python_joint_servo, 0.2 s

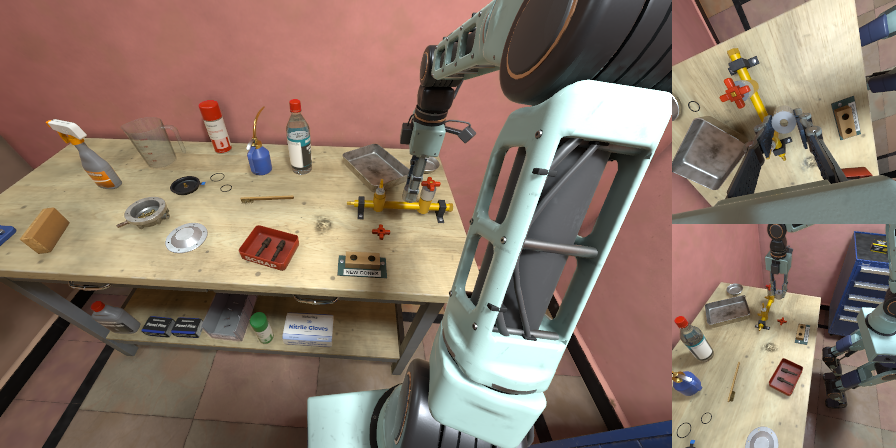R joints 25 24 16 92 -7 65 -83, 522 -115 147, 0 0 -100, -97 26 0, 36. Torso joints 354. Camera -1 127 591, 68 -6 -73, -9 -100 0
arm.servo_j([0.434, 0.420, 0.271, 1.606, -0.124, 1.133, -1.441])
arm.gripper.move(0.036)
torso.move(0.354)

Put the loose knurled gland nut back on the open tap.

arm.servo_j([0.425, 0.483, 0.361, 1.477, -0.180, 1.214, -1.774])
arm.gripper.move(0.026)
